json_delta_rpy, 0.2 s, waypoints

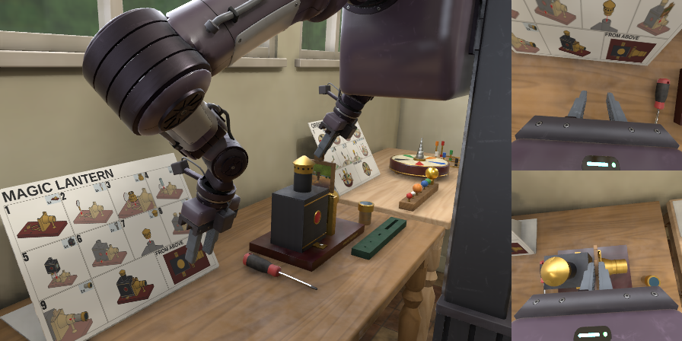R 349 -278 1053, 49 0 -87, 0 -100 0, 7. L 350 198 934, 31 -3 -95, 0 -100 3, 37. Base. Camera -179 750 1292, 57 -78 -25, -81 -59 2

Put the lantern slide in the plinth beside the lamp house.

{"right": {"position": {"x": 0.3, "y": -0.3, "z": -7.6}, "grip": 0.00}, "left": {"position": {"x": 0.0, "y": -0.1, "z": 0.1}}, "base": {"forward": -0.1, "left": -0.1, "turn_left": 0.0}}
